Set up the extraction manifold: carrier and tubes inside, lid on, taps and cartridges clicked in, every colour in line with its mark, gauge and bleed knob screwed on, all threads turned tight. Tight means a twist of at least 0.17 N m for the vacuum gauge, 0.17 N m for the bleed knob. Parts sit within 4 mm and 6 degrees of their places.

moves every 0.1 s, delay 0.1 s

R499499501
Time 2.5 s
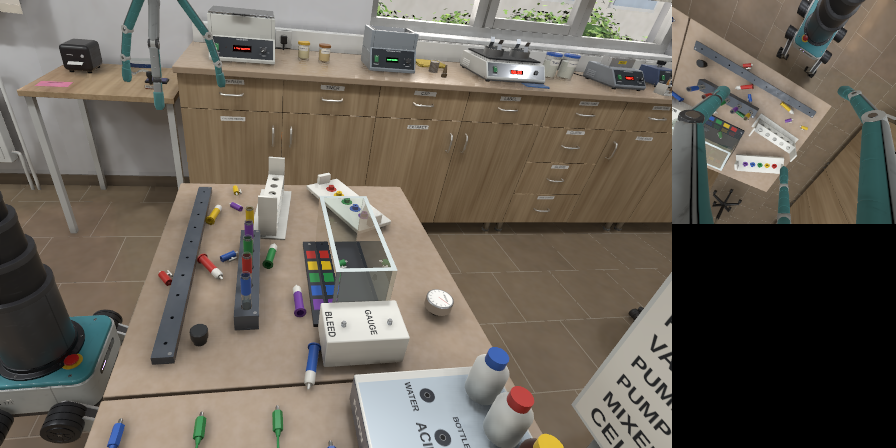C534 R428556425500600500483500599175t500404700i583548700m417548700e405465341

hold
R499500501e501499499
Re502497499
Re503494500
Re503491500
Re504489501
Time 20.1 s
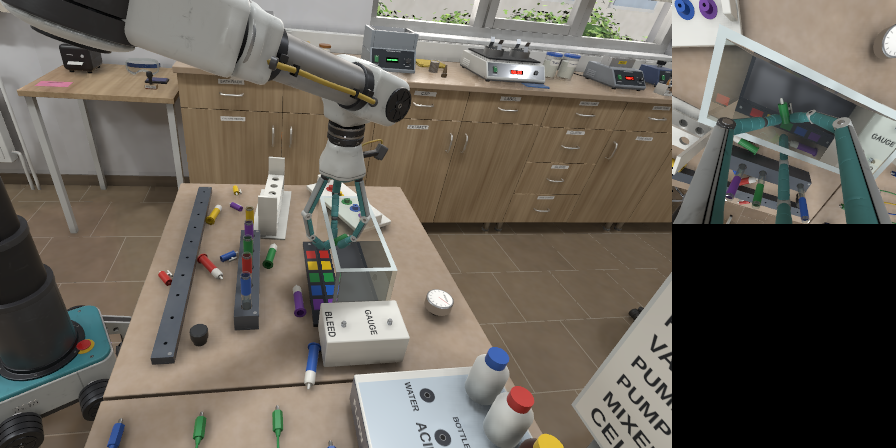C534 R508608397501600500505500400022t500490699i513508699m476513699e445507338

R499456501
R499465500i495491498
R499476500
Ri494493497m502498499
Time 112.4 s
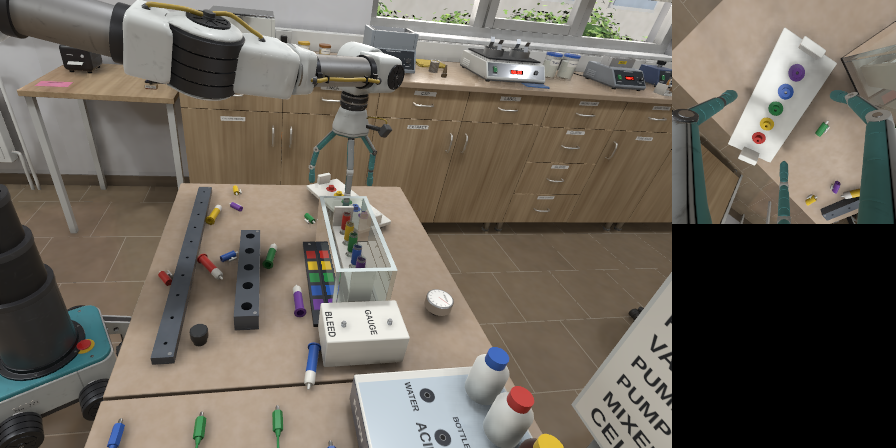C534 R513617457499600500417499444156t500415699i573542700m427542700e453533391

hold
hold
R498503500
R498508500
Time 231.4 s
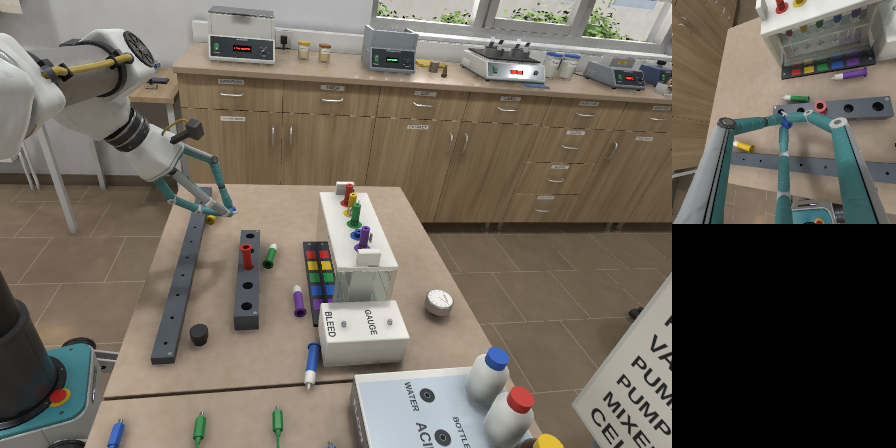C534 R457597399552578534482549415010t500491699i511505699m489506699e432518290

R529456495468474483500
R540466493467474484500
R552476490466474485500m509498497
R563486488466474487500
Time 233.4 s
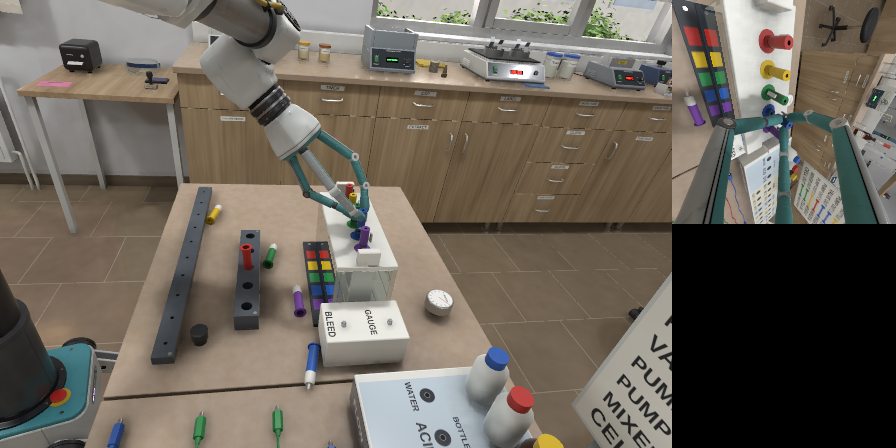C534 R516588384569572491565433466010t500491699i511505699m489506699e446496313

hold
R498499501m509498497
R498501501
R498502501
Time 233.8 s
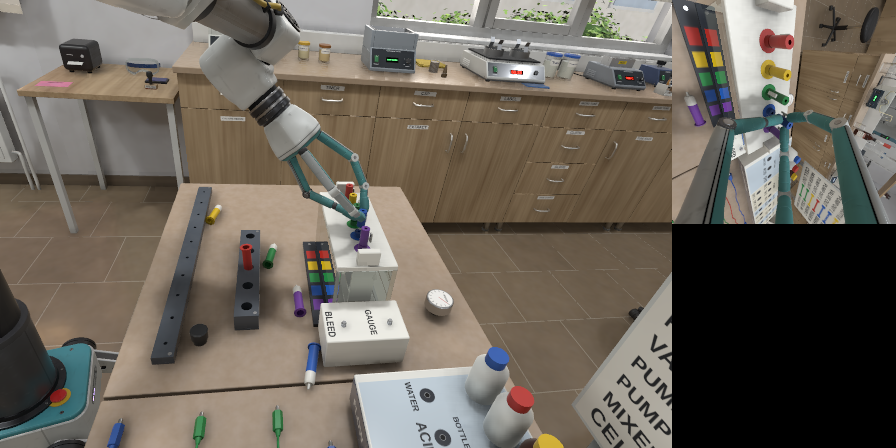C534 R515588384569572491565433466010t500491699i511505699m489507699e446496313

R498504500
R498505500
R498506500
R498505501
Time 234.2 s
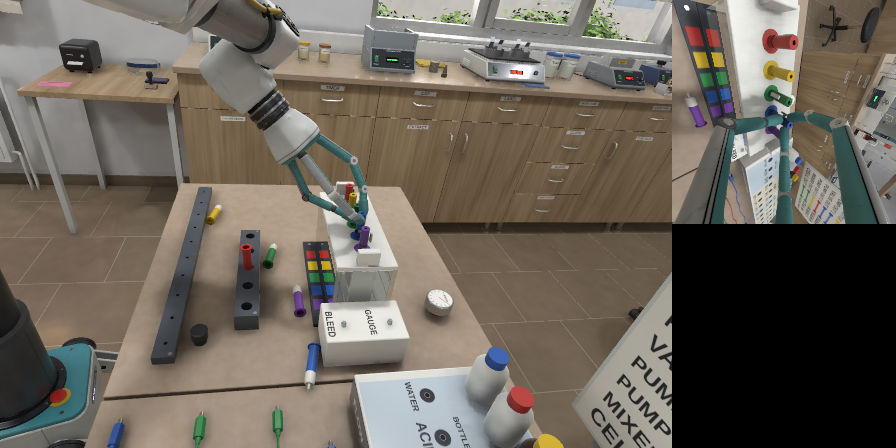C534 R515590384569572491565432466010t500492698i512506699m490508699e446497314

R499498500m508496497
R499497500t500502499i491495497m506494498
hold
Ri492497497
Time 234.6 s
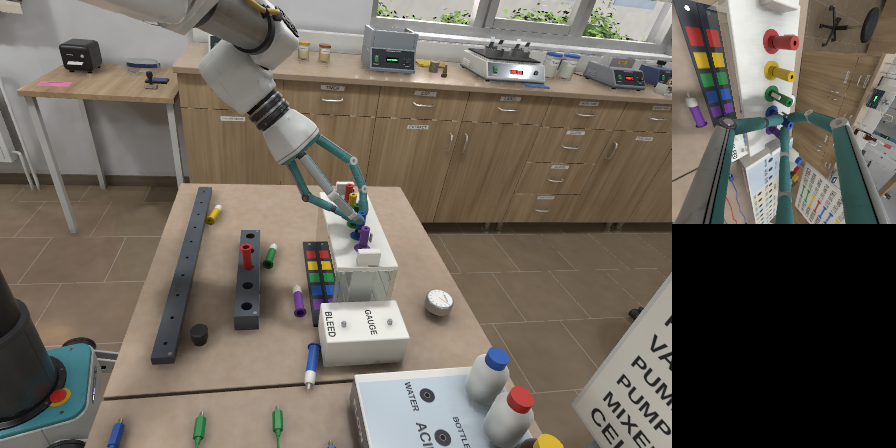C534 R515590384569572491565432466009t500492698i512505699m490507699e446497313

hold
hold
R499499500501500500500m507497498
R498497500503500500500
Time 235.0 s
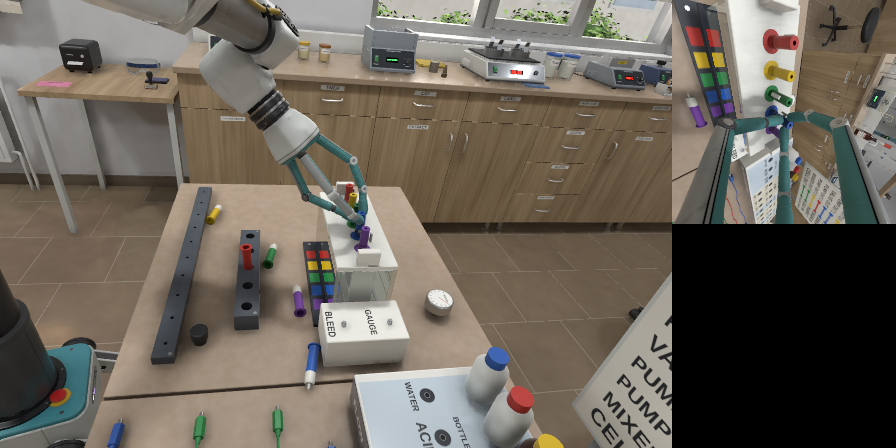C534 R515590384569572491565433466009t500492698i512505699m489507699e446497313

R498496500505500500500
R498498500505500500500m508497498
R498501500t500501500m509497497
R498504501i492499498
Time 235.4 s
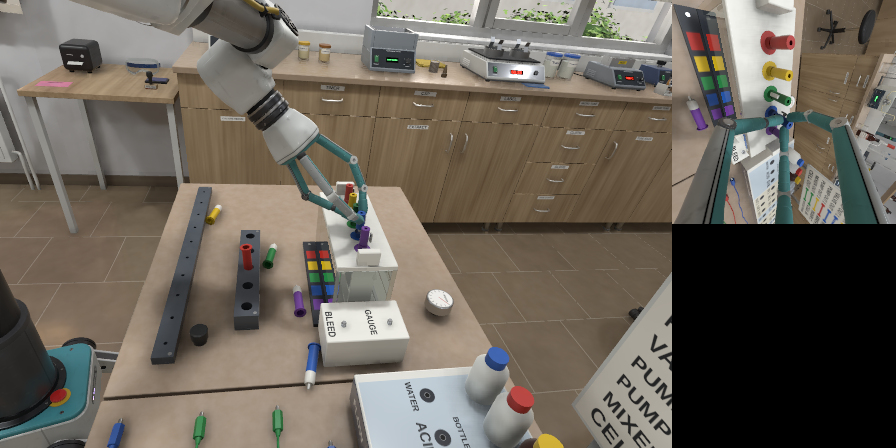C534 R515590384569572494566434462009t500492698i512505699m489506700e445497311

R499504501m508497497
R499503501
hold
hold
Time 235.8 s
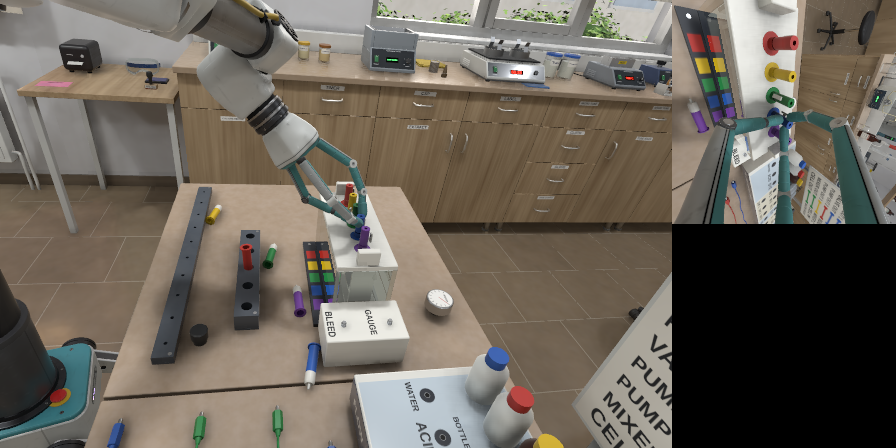C534 R515591384569572494565435462009t500492698i512505699m490506699e445498311

hold
Rt500501500i496499499m504499499
Rt500499500i501500500m499500500
Rm499500500
Rt500498500i501501500m499501500
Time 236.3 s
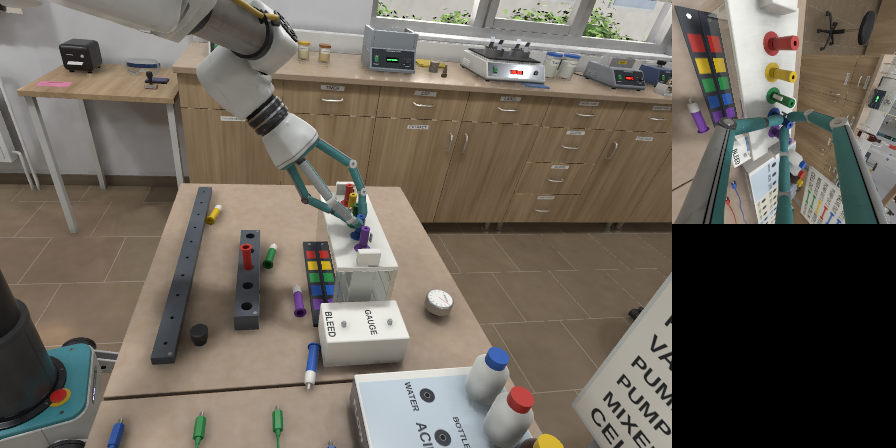C534 R515591384569572494566435462011t500491698i513505700m488507700e445498311

Rt500497500i502502500m498501500
Rt500496500i503502500m497502500
Rt500493501i503503500m496502500
Rt500494501i501502500
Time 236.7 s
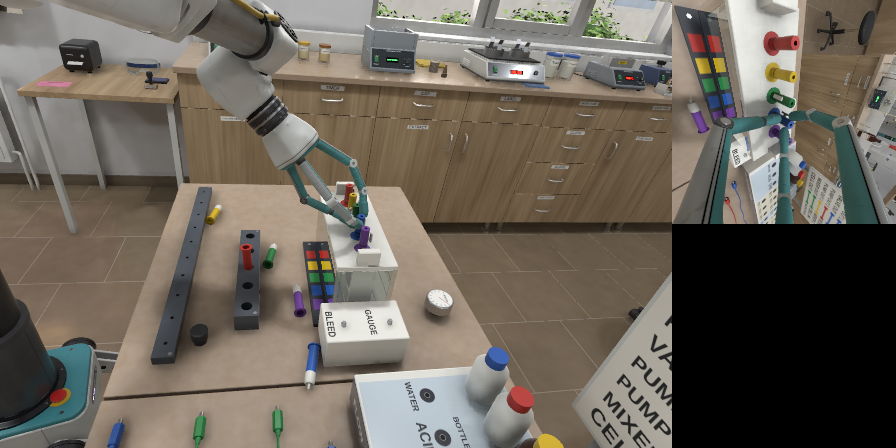C534 R515591384569572494566435462019t500486699i516507700m486509700e445498311

hold
Rt500498500i500501500
R494494501
R487487501i499500500m500499500
R486479499504505505500t500504500i495497500m504497500
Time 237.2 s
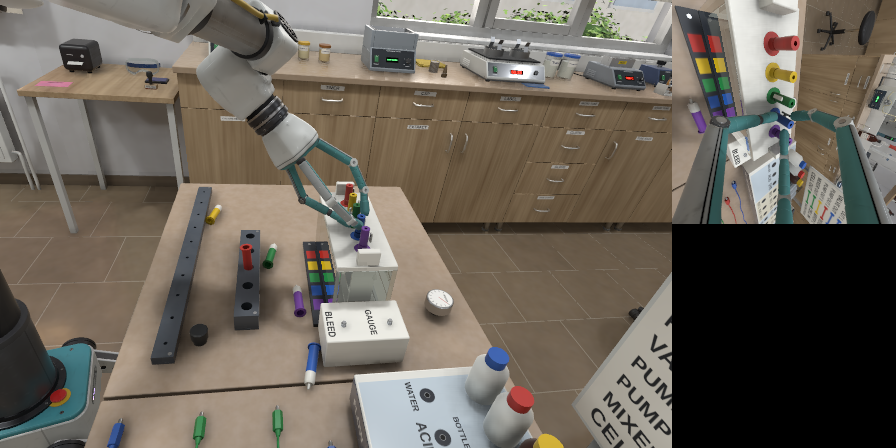C534 R514591384569572495566435462024t500482699i516509700m484510700e445498310

R491474495510512514500
R502475491516520523500t500504500i495497500m505498500
R512482487519526530500t500504500i495497500m505498500
R519487485518530533500t500504500i495497500m505497500
